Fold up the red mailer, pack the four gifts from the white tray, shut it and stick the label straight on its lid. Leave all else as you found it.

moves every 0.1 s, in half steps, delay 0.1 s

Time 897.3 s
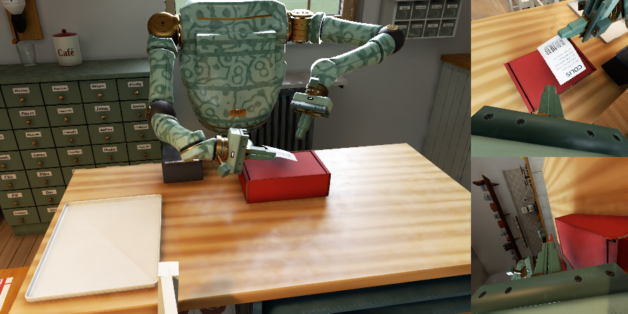C527 R525618481597519513481598498000e438609538 L546617508463574444416500555000e625560577

hold
hold
R501504503 L480504495
R502508504 L456510487
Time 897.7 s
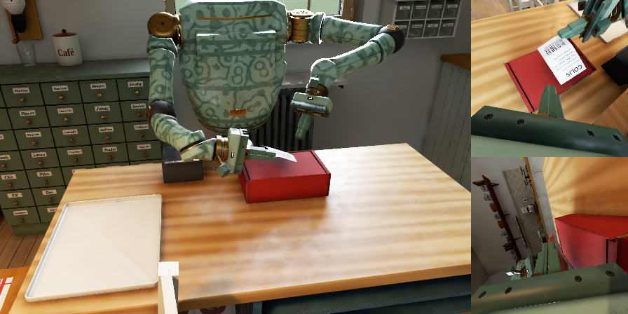C527 R525618481597519512481598498000e438609539 L546617508463574444416500555000e625560577

R503516502499500497500 L434518481
R503522502 L425522477e447520430
R502526501500500496500 L443526479
R499526497 L467528485
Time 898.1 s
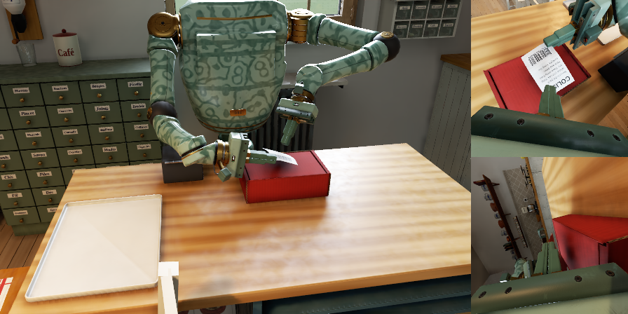C527 R526621482598518512482598498000e439610539 L533621504463574444416500555000e616564565

R501518498 L484530492
R501510498500500500500 L490532494500500500500
R500506500 L495528497
L498520499
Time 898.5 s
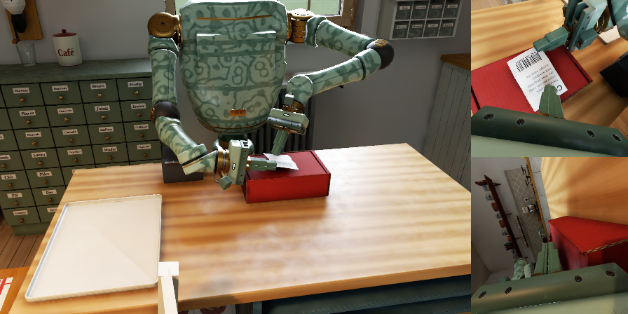C527 R526626481598516512484599498000e441610539 L528628501463574444416500555000e611569560

hold
R501498498500500500513 L501512503
hold
hold
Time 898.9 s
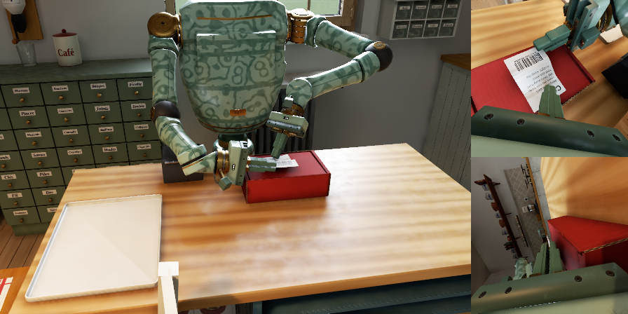C527 R526626481598516513484599498013e441609539 L527630501463573443416501555000e611571560

hold
R499500497
R499498490501500503500
R497494482499500509500
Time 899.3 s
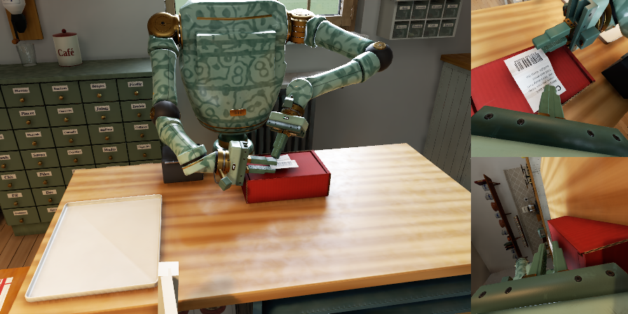C527 R526626481598516513484599498013e441609539 L527630501463573443416501555000e611571560

R496494476497502517500
R495494478496502526494
R493484503495502542500
R496476533494504555495e458488488
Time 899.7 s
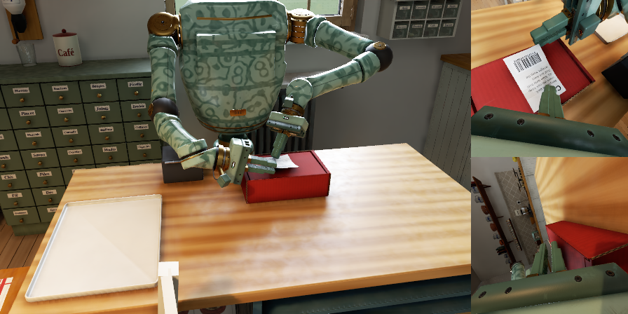C527 R525625477595528512472596496004e441605535 L527630501463573443416501555000e611571560

R516486562496508556500
R535504576497512547500
R532520567498508527500
R517528545501502510500
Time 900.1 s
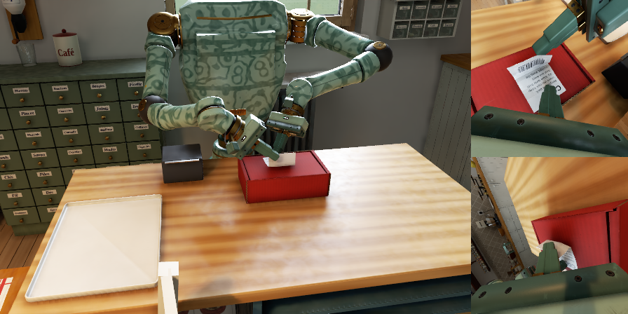C527 R529623490575566504434575495000e433604534 L528630501463573443416501555000e611571561

R509538524
R502538508
R500524500
R500510496
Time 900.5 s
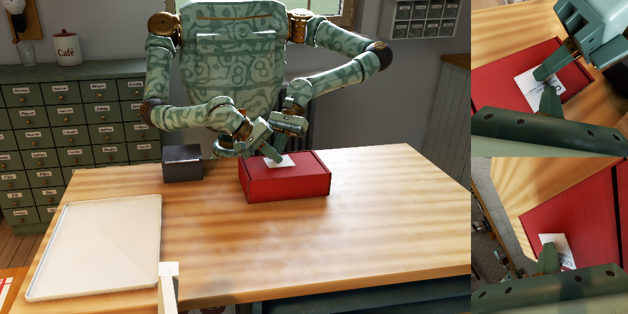C527 R530629495574567504433574496000e434607536 L528630501463573443416501555000e611571561

R502498489
R503488480
R507488458
R509496440498502499500
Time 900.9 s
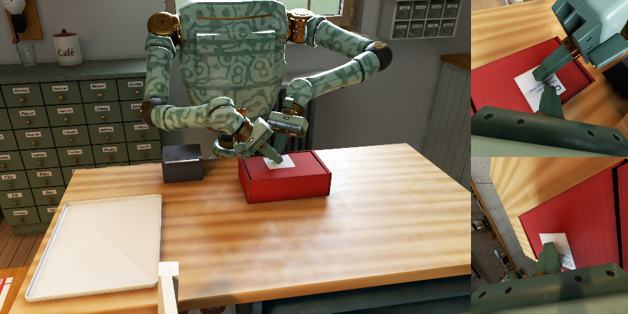C527 R531629494574567505433574496000e435606535 L528630501464573442416501555000e611571560

R507510450 L498512503
R502520471
R499514478
R500508481
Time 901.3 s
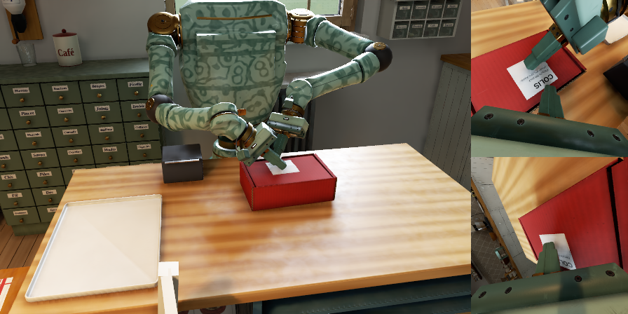C527 R532630486574567506433574496000e440602533 L528630500464573442416501554000e611571560

hold
hold
R498506485
hold
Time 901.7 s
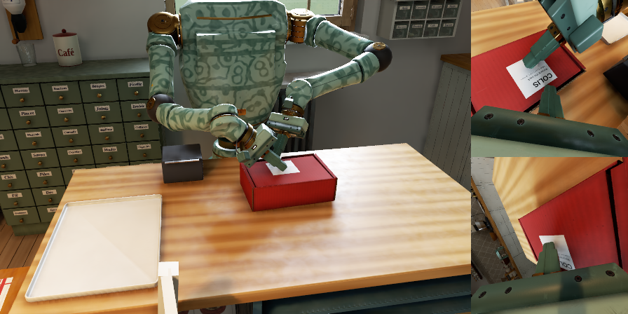C527 R532630486574567506434575496000e441602533 L528630500464573442416501554000e611571560

R498504487
R499494494 L499500506
R500482500497502501500 L501490503
R502478497497496501500 L501476503
R505478489498492499500 L500466504
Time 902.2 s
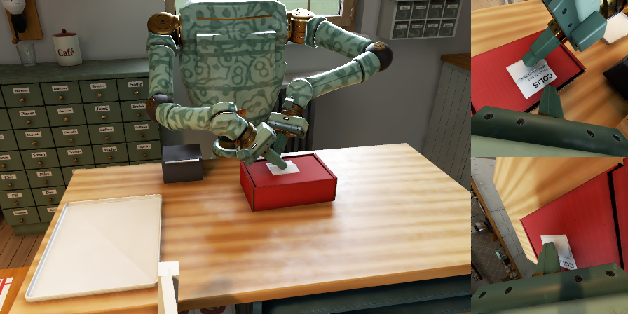C527 R532628485574567505433574496000e440602532 L528629500464574443416501554000e611570560

R507484474500494500500 L501468498500496500500
R508492460500496500500 L502472492500492500500
R509498463 L502482492500492500500
R506500475 L501488494500494500500
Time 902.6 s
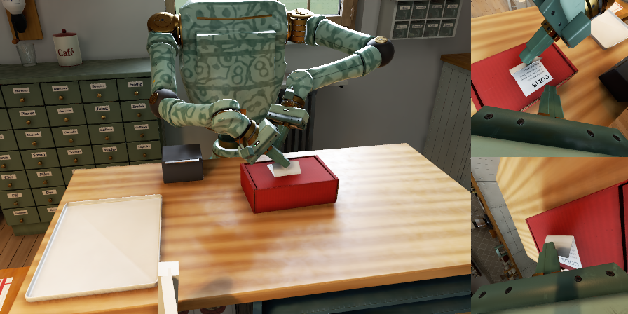C527 R534625479574567509434574493000e447595528 L528622499466574442414500551000e611566559

R503500488
hold
hold
hold
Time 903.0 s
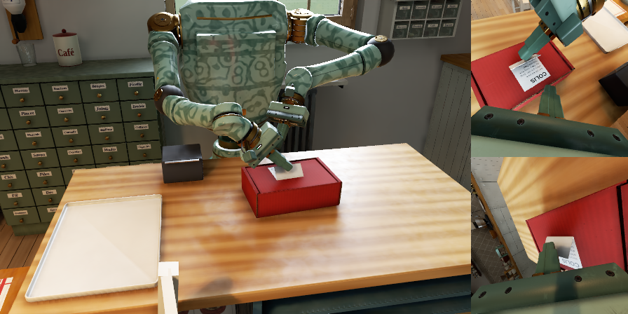C527 R535625476574567509434574493000e448593528 L528621499467574442413500550000e611566559

hold
hold
R497500501
hold
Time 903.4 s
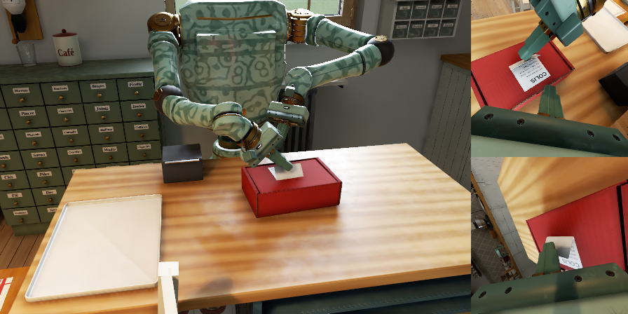C527 R535625476574567508433574493000e448594528 L528621499467574442413500550000e611566559

hold
hold
L503504488
L507510469500498500500
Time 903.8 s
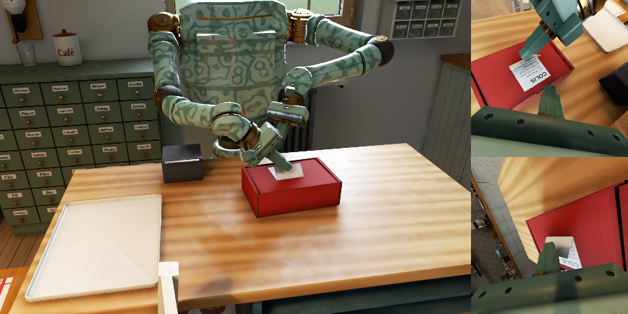C527 R534625477574567508434574493000e448594528 L528621498467574442413500550000e611566559

L511516452500496500500
L514520443500496500500e483496482
L512526451500496500500e483502485
L509530466e485514491
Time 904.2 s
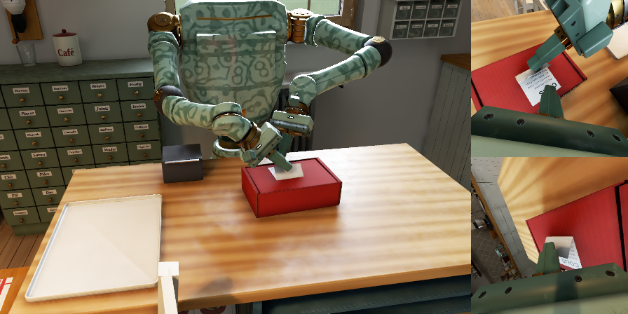C527 R534625476574567508433574493000e448594528 L531626486468574441412500547000e607566556

L503528483e490518496
L503522495
R502494497500496500500 L502512501
R504488490500492500500 L501514503
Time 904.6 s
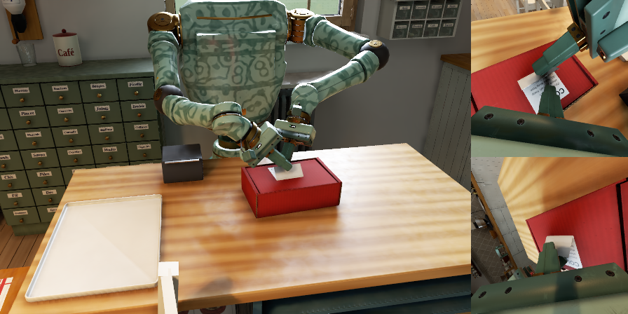C527 R535624476574567509434574492000e449593527 L532629484468573440412500547000e606569555

R505486489
R505486489
R503484488
R502486489
